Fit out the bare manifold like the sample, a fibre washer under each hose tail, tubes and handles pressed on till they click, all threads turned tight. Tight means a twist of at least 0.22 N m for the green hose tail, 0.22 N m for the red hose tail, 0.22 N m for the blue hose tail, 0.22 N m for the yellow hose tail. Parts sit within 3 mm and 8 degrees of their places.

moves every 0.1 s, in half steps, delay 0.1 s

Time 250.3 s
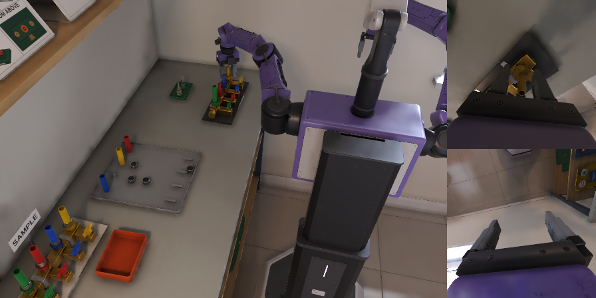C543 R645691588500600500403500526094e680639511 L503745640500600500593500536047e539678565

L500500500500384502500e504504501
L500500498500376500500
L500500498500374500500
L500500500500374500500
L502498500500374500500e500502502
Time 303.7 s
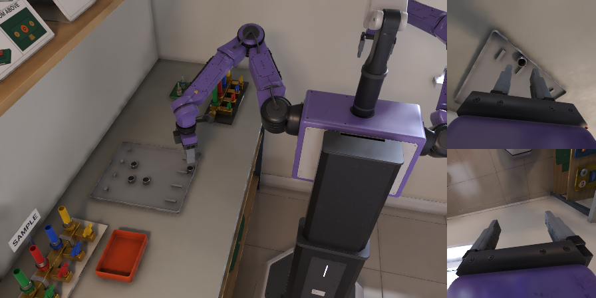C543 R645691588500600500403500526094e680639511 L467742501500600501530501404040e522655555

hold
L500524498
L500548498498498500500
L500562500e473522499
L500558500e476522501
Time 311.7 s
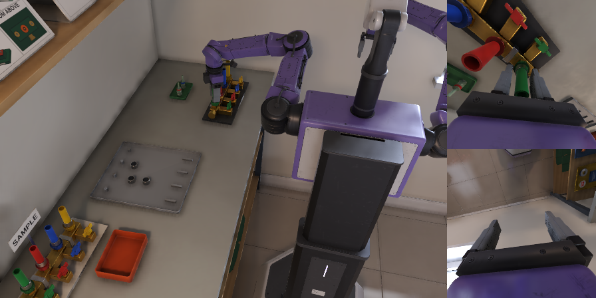C543 R645691588500600500403500526094e680640511 L489739589500600500529500404039e563662557

L499412496e502462481
L484398483e494454479
L461394457e478450480
L433410427e463454487
L412442405e448466496
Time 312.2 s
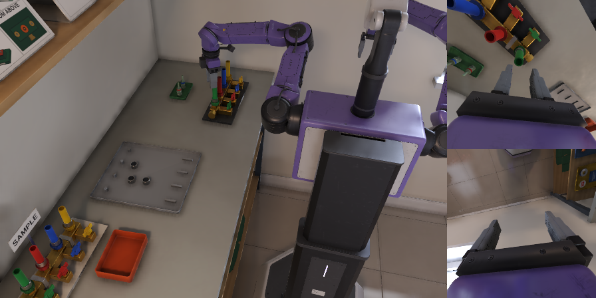C543 R645691588500600500403500526094e680640511 L485717584499600500529501404039e562653553

L402476393e434480505
L397500389e423490511
L397514389e415498512
L397524389e406504510
L399532387e397510505
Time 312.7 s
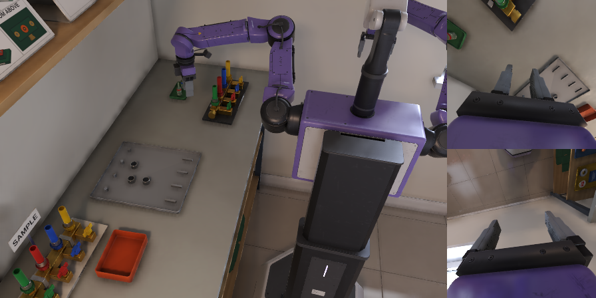C543 R645691588500600500403500526094e680639511 L461714559500600500529500404039e547648553

L399538389e392514500
L400544391e387520493
L400548393500498502500e383526486
L400552393e381530476
L400554395e379534466
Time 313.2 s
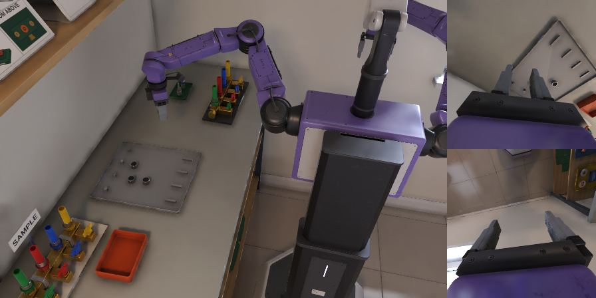C543 R645691588500600500403500526094e680640511 L438723534501600501530501404039e521651552

L405556398e386538459
L413556407e397540453
L426552421e414540453
L439544438e433538460
L455538456
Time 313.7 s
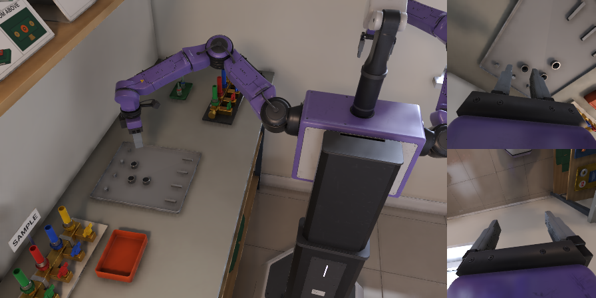C543 R645691587500600500403500526094e680639511 L418736512501600501530501405039e495659542

L472534473
L487528486
hold
L498504500
hold
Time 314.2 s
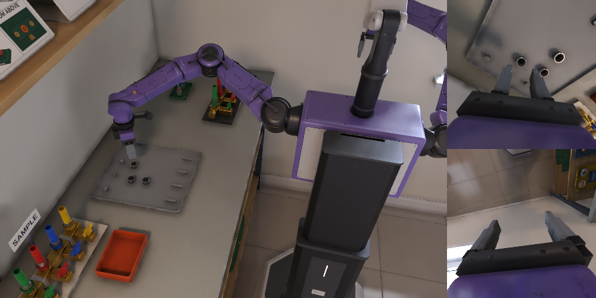C543 R645691588500600500403500526094e680640511 L413742507500600501530501405039e488664537

hold
hold
L500528500500500498500
L500556500
L500572498
L498566500
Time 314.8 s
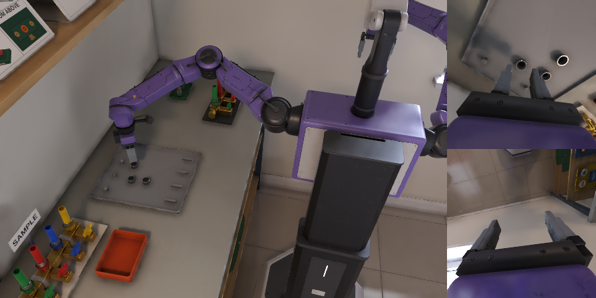C543 R645691588500600500403500526094e680640511 L413748507501600500530500405039e487666537

L500552500
L500534500
L502520500
L500512500
hold
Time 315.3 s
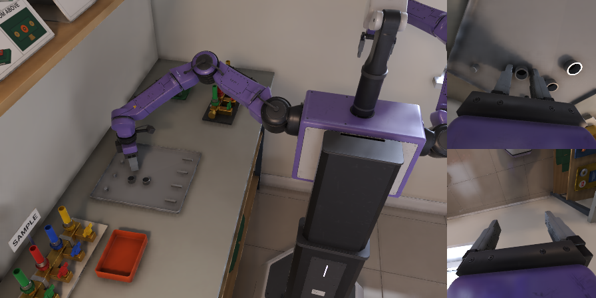C543 R645691588500600500403500526094e680639511 L413758507500600500530500405039e484670535

hold
hold
L502500500498500500462
hold
L500500500
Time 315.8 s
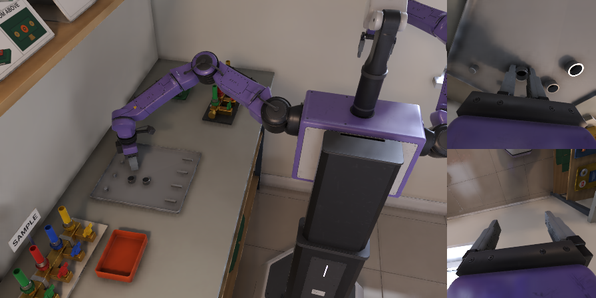C543 R645691587500600500403500526094e680639511 L413759507500600500530500405026e484670536

hold
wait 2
L500476500
L503452504e514484511
L513426514e528470521
L526414528e540462529
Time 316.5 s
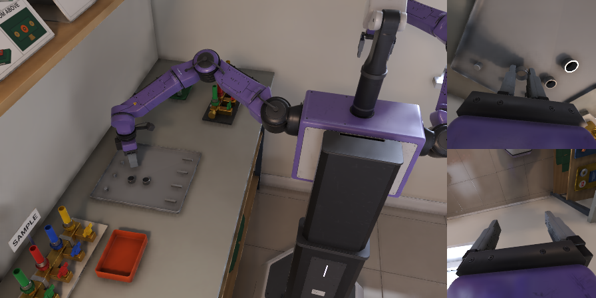C543 R645691588500600500403500526094e680639511 L413754507500600500530500405026e485669536

L542412549e558454538
L556418567e571452543
L566428581e584454545
L572436588e590458542
L577446591e593464537
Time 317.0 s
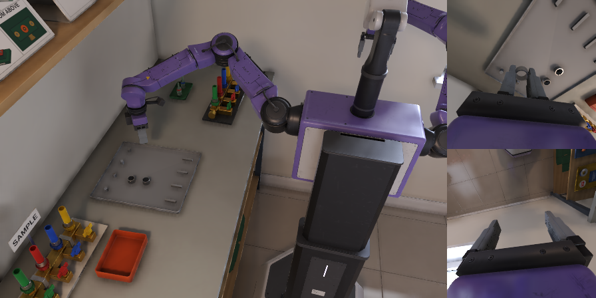C543 R645691588500600500403500526094e680639511 L424735521500600500530500405026e500659545

L579454593e594468533
L579460595e595474527
L580464597e594478521
L580468599e592482515
L582470598502500498500e589484509
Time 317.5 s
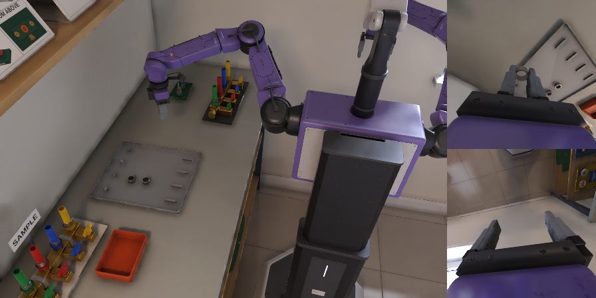C543 R645691588500600500403500526094e679640511 L442724543500600500530500405026e522652553

L582472598e585490506
L582476598e582492501
L582478600e575494498
L582480600e570496495
L582482600500502500500e562498494
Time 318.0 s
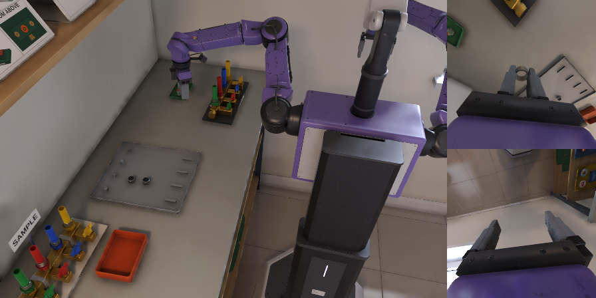C543 R645691588500600500403500526094e680640511 L461718566500600500530500405026e542649554

L582484600e555500491
L582486600e548502493
L580488599502500500500e540504494
L578490597e532506496
L575492592e524508497
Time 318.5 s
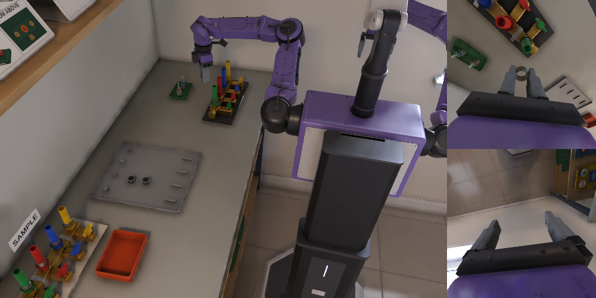C543 R645691588500600500403500526094e680639511 L481715590499600500529500404026e555650553

L566496577e516508501
L552502561e511508502
L535510542e505510505
L519520525
L508520511
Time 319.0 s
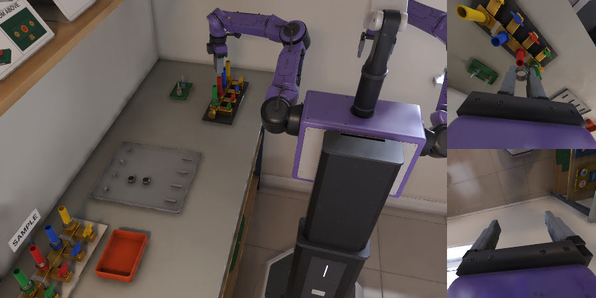C543 R645691588500600500403500526094e680640511 L493715605500600500529500404026e559652553

L503518504
L500514500
L500512500
hold
hold
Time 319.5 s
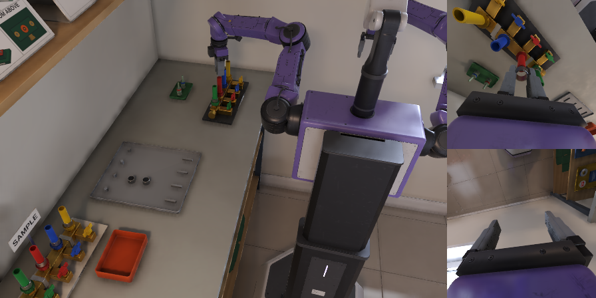C543 R645691588500600500403500526094e680640511 L494719606500600500529500404026e559654554

hold
L498504498
L497508496500500498500
L497514496
L498516498
L500516500
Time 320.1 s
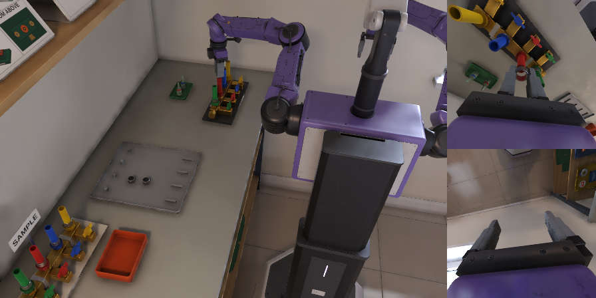C543 R645691588500600500403500526094e680640511 L494721606501600500529500404026e559654554

L500514500
L502512500
L500512500
hold
L500508500
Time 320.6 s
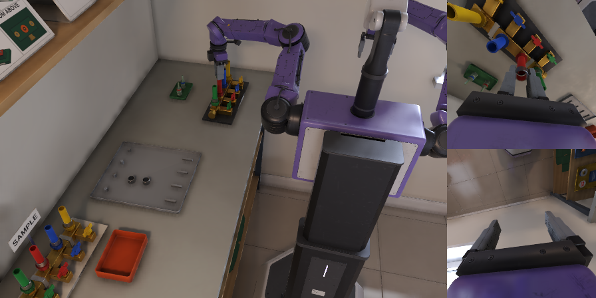C543 R645691587500600500403500526094e680640511 L493723606501600501529500404026e559655555

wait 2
L500498500
L500490500e504502499
L500484500
L502484500
L502492500
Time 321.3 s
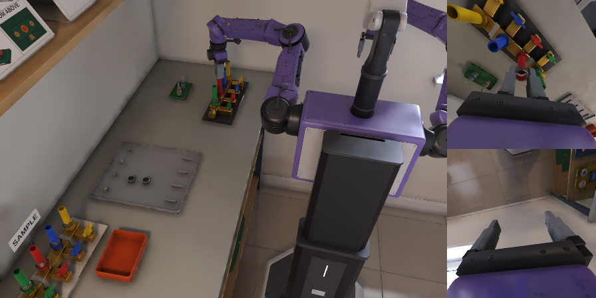C543 R645691588500600500403500526094e679640511 L493722606501600500529500404026e559655555

L502504500
L500512500
L500514500
L500514500
L500512500
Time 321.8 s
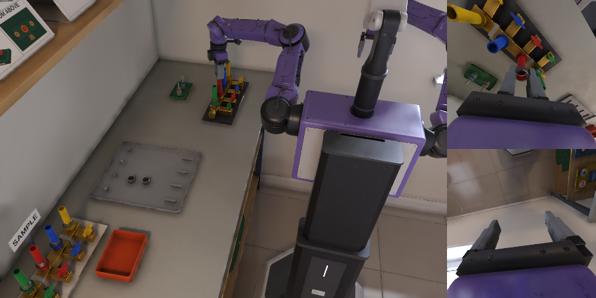C543 R645691588500600500403500526094e679640511 L494723606501600500529500404026e559656555

hold
hold
hold
L500514500
L500528500
L500544500
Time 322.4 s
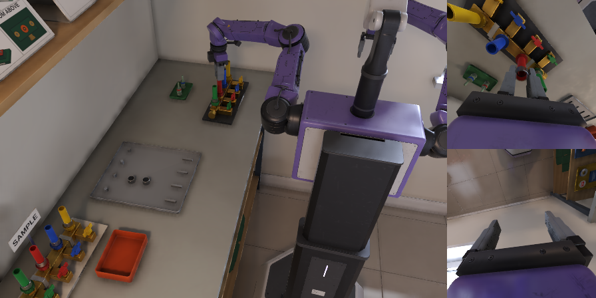C543 R645691588500600500403500526094e679640511 L494725606501600500529500404026e559656556

L500550500e504526511
L500554500e505532513
L500554500
L500546500
L500534500
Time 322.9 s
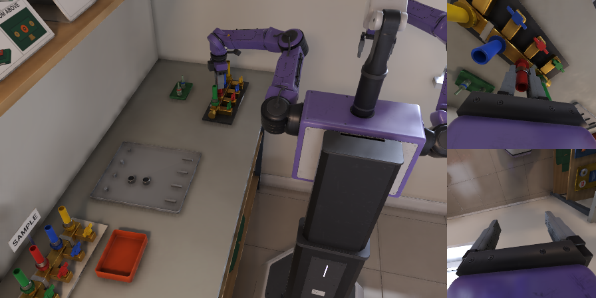C543 R645691588500600500403500526094e680639511 L494737606501600500529500404026e559662558

L500522500
L500512500
L500506500
hold
hold
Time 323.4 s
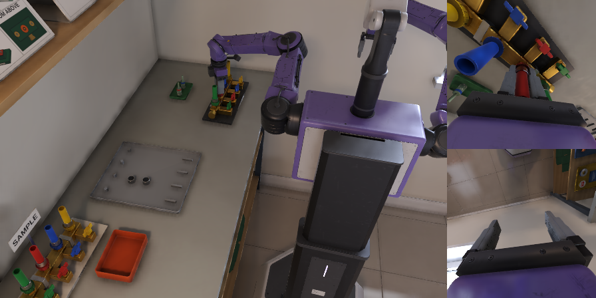C543 R645691588500600500403500526094e680639511 L494742606501600500529500404026e559664559

hold
L500500500500500500513
hold
hold
hold
L502486498
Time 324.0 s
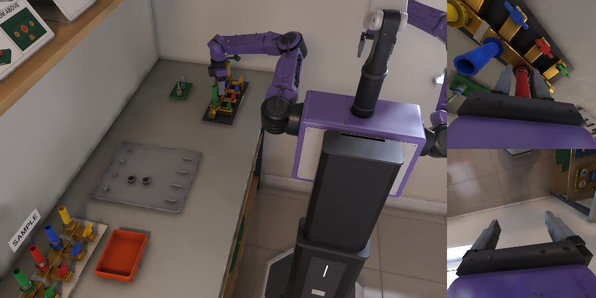C543 R645691588500600500403500526094e680639511 L494742606501600500529500404039e559665559

L502464498
L500436500e504472487
L500412500e501462484
L493394487e500452478
L481386465e499444472
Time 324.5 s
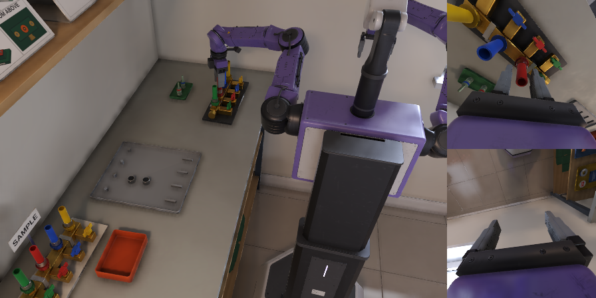C543 R645691588500600500403500526094e680640511 L494730606501600500529500404039e559660557

L464400431e496446470
L444430399e495456474
L432464377e491468483
L426488368e484478491
L426502368e475484497
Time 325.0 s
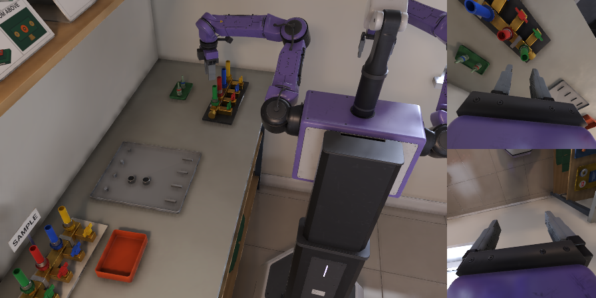C543 R645691587500600500403500526094e680640511 L483712586501600501529501404039e559649551

L426512368e466490502
L426518368e454494507
L425522366e445498509
L425526366e432500509
L426528368498500502500e422502507
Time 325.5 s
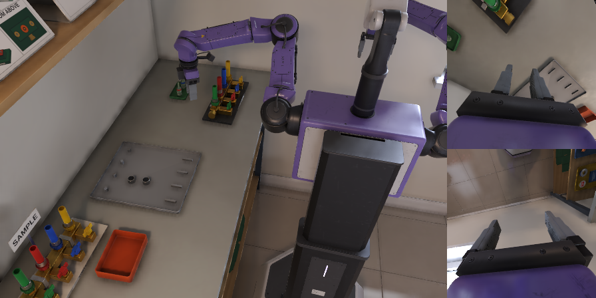C543 R645691588500600500403500526094e680639511 L466715555501600501529501404039e549646551

L426532368e411504503
L426534368e402508498
L426538368e393512492
L426540368e387516483
L426542370e383520474
